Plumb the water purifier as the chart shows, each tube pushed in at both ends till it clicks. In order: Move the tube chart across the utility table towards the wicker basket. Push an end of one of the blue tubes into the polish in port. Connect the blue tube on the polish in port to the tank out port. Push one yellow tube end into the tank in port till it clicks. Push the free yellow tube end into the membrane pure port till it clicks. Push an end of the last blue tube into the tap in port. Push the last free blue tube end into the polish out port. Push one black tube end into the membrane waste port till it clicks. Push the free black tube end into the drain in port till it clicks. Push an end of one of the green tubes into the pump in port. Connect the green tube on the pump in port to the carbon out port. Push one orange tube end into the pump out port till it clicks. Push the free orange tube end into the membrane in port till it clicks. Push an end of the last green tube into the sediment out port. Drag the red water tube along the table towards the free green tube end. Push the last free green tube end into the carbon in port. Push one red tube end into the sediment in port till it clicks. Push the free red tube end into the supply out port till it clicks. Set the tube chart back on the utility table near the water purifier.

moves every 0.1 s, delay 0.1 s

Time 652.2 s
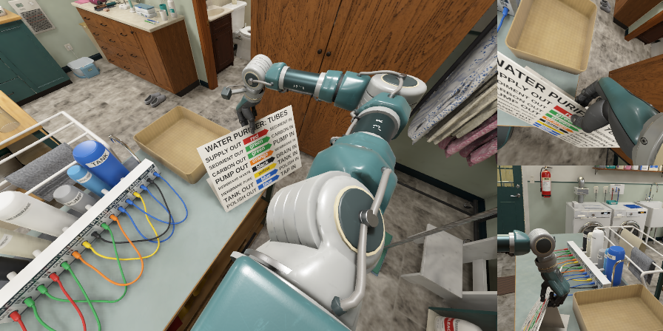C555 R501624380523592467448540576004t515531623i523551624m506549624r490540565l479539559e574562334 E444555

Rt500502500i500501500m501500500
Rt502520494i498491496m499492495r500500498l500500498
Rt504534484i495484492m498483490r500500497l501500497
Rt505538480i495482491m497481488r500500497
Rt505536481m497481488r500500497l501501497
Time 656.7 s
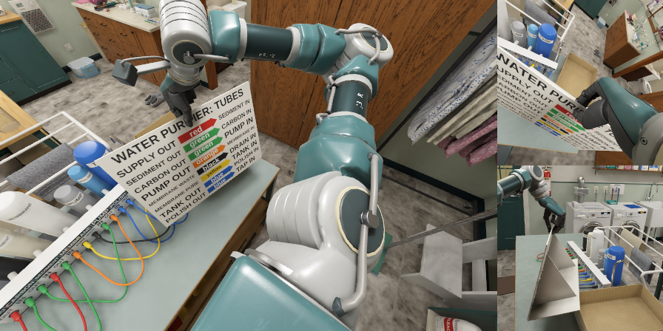C555 R457580339509599491429513569000t515536623i523548624m507547624r490543556l478542551e548543347 E444555

R463491474500495500500
R464495472500495500500
R465499471500495500500
R467503470500495500500
R468506468500495500500e462488499
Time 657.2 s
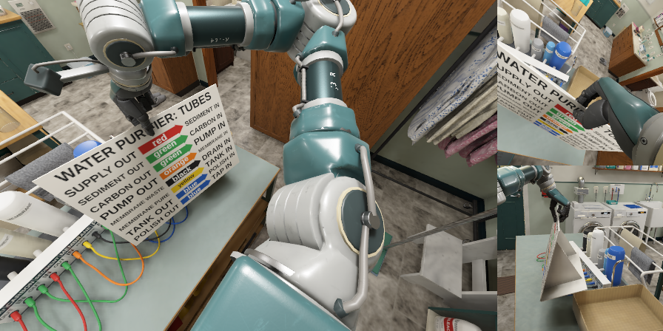C555 R437578325511599492422513561000t515536623i523548624m507547624r490543556l478542551e526533350 E444555

R469508467500495501500e462490497
R471511467500495501500e463493496
R473514467500495500500e463496495
R474516467500496500500e462498493
R474516466500496501500e461500491
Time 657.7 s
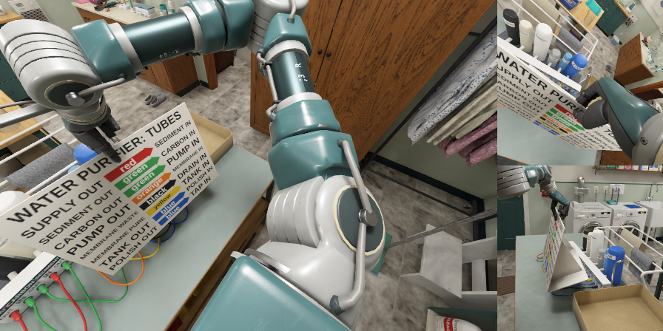C555 R422585308511599493417513554000t515536623i523548624m507547624r490543556l478542551e505529347 E444555

R475516466500496500500e462501490
R475516466500496500500e461503488
R474517466500496500500e462505487
R474516467500496501500e462504483
R474516467500496501500e463506482
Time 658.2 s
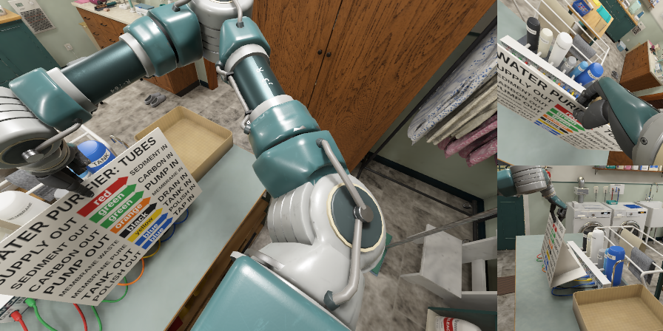C555 R408594291512599494413513548000t515536623i523548624m507547624r490543556l478542551e485530340 E444555

R475516467500496500500t503534482m497481487
R474516466500497500500
R475517467500498500500
R479517472500498501500
R485518480
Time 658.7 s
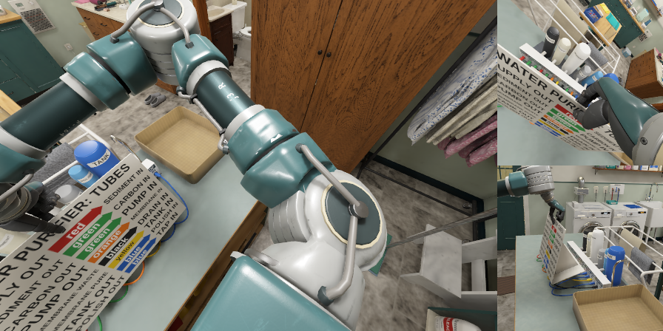C555 R396603276512599494411514544000t515536623i523548624m506547624r490543556l478542551e467535329 E444555

R493519489
R499522496
R499522500500500499500
R497520501500500498500
R492514502499500497500
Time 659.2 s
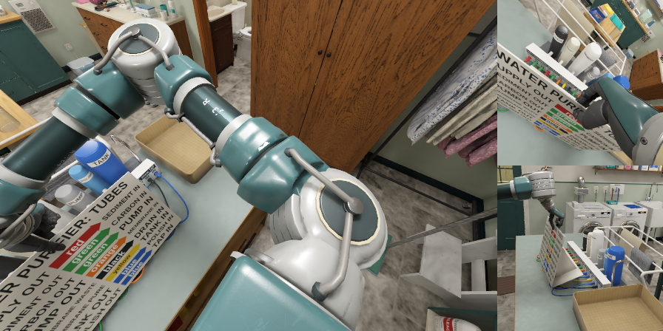C555 R393614273512599494411514543000t515536623i523548624m506547624r490543556l478542551e463542327 E444555

R490510503498500496500
R488507504497500495500
R487507504497500494500
R487507504498500494500
R488507503498500495500
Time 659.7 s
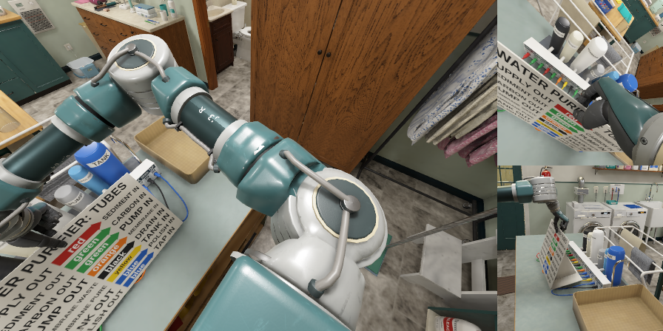C555 R387618276521597490412523543000t515536623i523548624m506547624r490543556l478542551e460545324 E444555

R493505501498500497500
hold
hold
E502500
E516501
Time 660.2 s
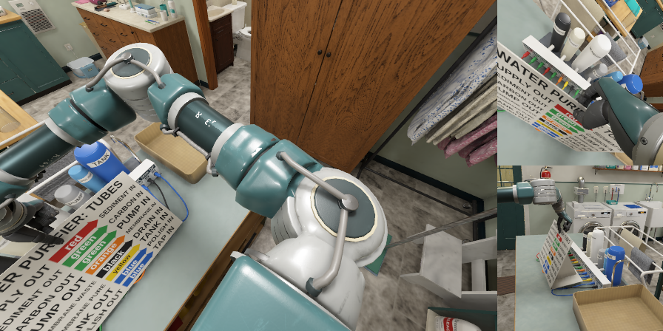C555 R384619277524596488413527542000t515535623i523548624m506546624r490543556l478542551e459547324 E444555

E542502
R501503497 E576504
E608505
E634507
E648508
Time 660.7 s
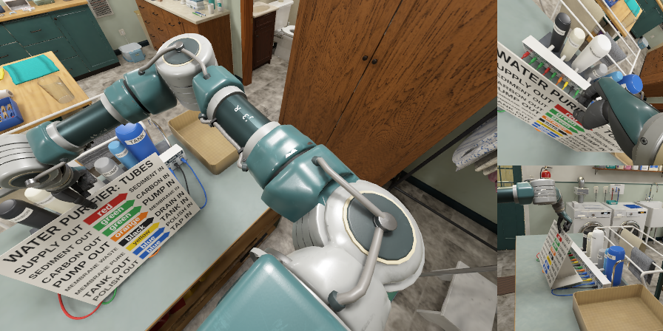C556 R404619312519596481431527567000t515535623i522548624m506546624r490543556l478542551e489546333 E462556

E649508
E638507
E615506
E582504
hold
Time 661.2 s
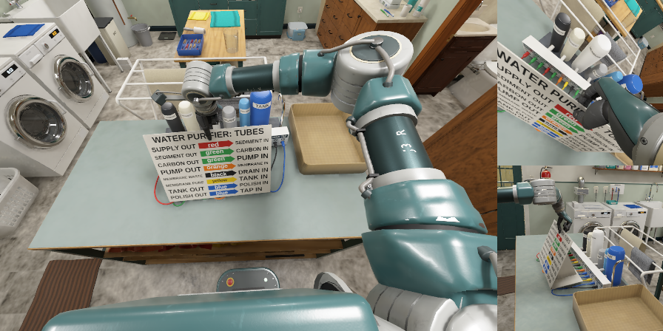C558 R485618358500596473496527596000t515535623i522548624m506546624r490543556l478542551e561546314 E506558

hold
hold
hold
hold
hold
hold
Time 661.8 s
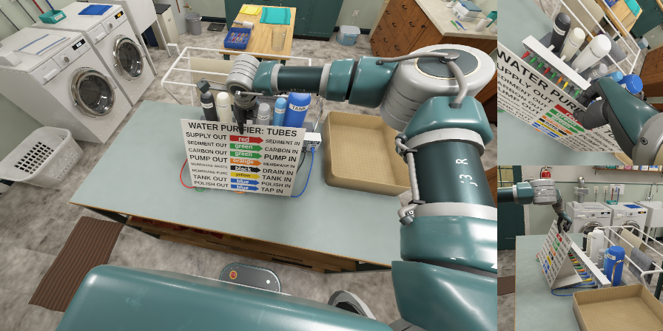C558 R494618359498596473503527596000t515535623i522548624m506546624r490543556l478542551e566546310 E510558

Rt501522492i497489495m498488493
Rt500504499i500498499m500498499
Rt500499500i501501500m500501500
Rt500499500i501502500m500502500
R498503498t501499499i500502500m500502500
Rt501499499i500503500m500502500
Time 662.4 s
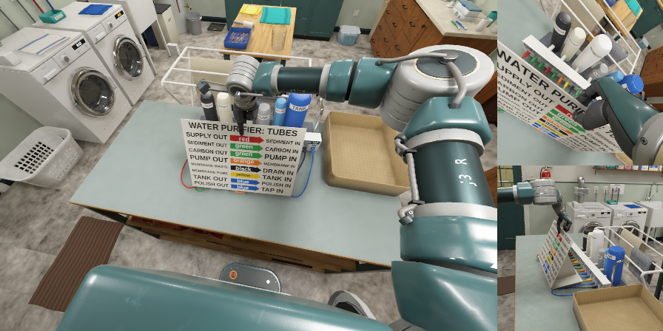C558 R494619359499596473503527596002t514532623i522550624m506549625r490543556l478542551e567546309 E510558

Rt501494500i501510501m500511500r500498502l500499502
Rt501488501i501516501m500518501r500499504l500499503
Rt500489501i501516501m500518501r500498507l500498503
Rt500495501l501498505
Rt500501500i500505500r500500504l501499503
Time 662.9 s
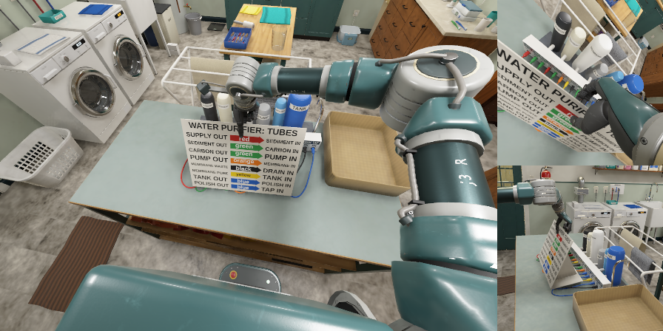C558 R494619358499596473503527596032t515521624i524568625m507568625r490541562l478540555e567546309 E510558

Rt500503500i500502500m500502500r500500502l500500503
R499495500t500499500i500504500m500504500r500500502l500500502
R499483505t500496500i500506500m500506500
R499472510r500500502l501500501
R499467512r500499501l501500501
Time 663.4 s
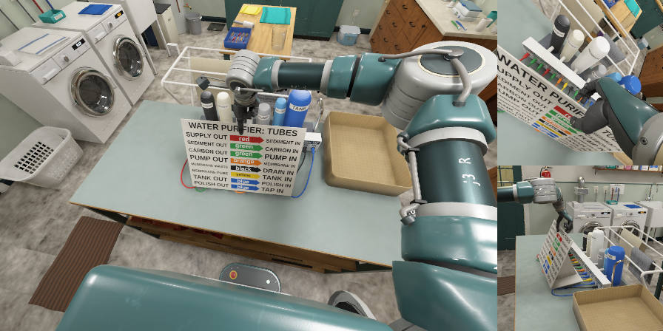C558 R494613361499596473503527596040t515520624i524574625m507575626r490541565l478540558e566543309 E510558

R501466510t500497500i500503500m500503500
R508465506t500492500i500508500m500508500
R517465499t500486500i500513500m500513500
R528469489t500483500i500516500m500516500
R535472482t500482500i500517500m500517500
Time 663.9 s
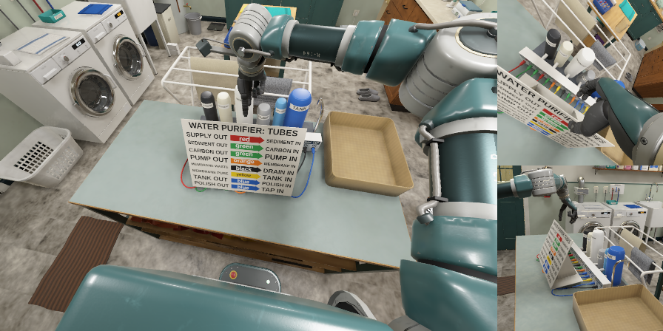C558 R501595362499596473503527596067t515506624i524588626m507588626r490540566l479540559e572535305 E510558

R538474479t500483499i500516500m500517500
R538474479t500488499i500511499m500512500
R537473480i500506499m500507499e533487475
R536474480
R536474480
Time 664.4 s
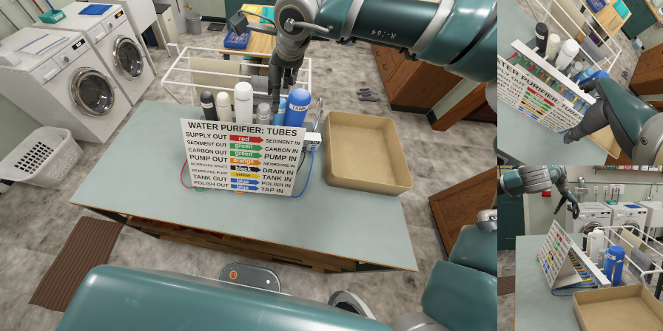C558 R521581353499596473503527596096t515488623i524606624m507606625r490540566l479540559e590528293 E510558

R535475481
R530479484
R521485488
R509492494
hold
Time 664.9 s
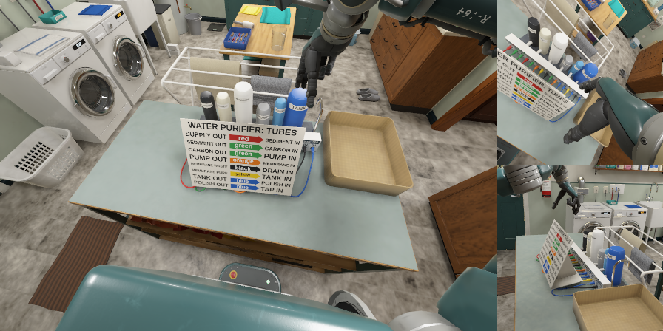C558 R535572346499596473503527596096t515488623i524606624m507607625r490540566l479540559e600527283 E510558

R498500499
hold
hold
hold
hold
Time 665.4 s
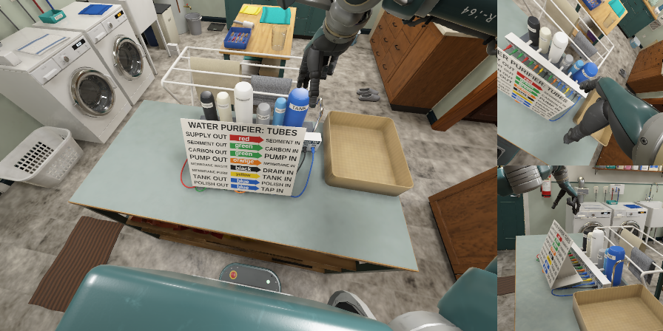C558 R535572346499596473503527596096t515488623i524606624m507607625r490540566l479540559e600527283 E510558

hold
hold
hold
hold
hold
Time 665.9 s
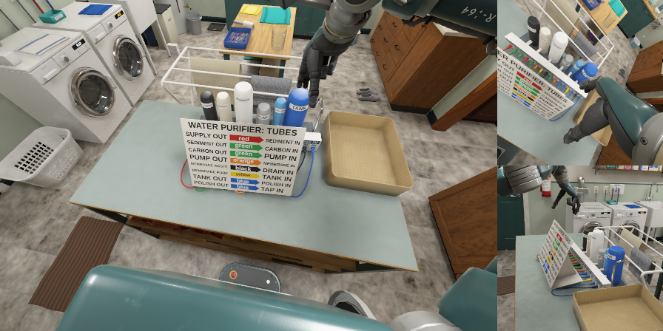C558 R535572346499596473503527596096t515488623i524606624m507607625r490540566l479540559e600527283 E510558

hold
hold
hold
hold
hold
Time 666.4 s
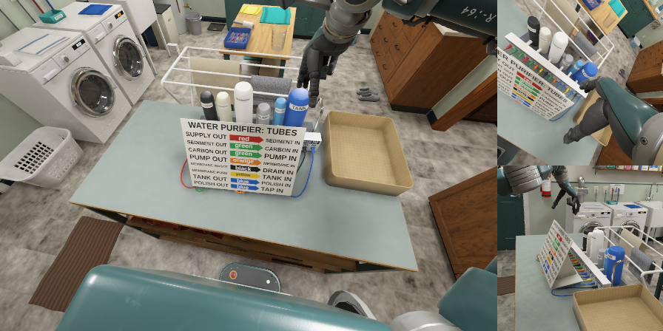C558 R535572346499596473503527596096t515488623i524606624m507607625r490540566l479540559e600527283 E510558

done
